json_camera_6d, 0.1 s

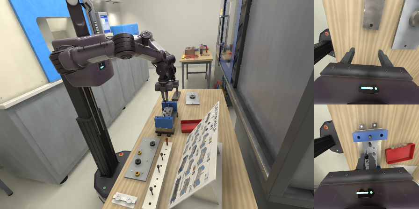R 55 -31 999, 10 88 46, 96 2 -27, 10. L 124 -81 1214, 11 87 49, 96 3 -26, 72. Base. Camera 624, -10 -87 -49
{"right": {"position": [0.055, -0.031, 0.999], "rotation": [0.248, -0.467, 0.849, 0.963, 0.024, -0.268], "gripper": 0.010}, "left": {"position": [0.124, -0.081, 1.214], "rotation": [0.241, -0.498, 0.833, 0.965, 0.029, -0.262], "gripper": 0.072}, "base": [0.000, 0.000, 0.000]}

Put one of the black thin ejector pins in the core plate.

{"right": {"position": [0.055, -0.028, 1.001], "rotation": [0.248, -0.467, 0.849, 0.963, 0.024, -0.268], "gripper": 0.000}, "left": {"position": [0.124, -0.080, 1.214], "rotation": [0.241, -0.499, 0.832, 0.965, 0.029, -0.262], "gripper": 0.072}, "base": [0.000, 0.000, 0.000]}
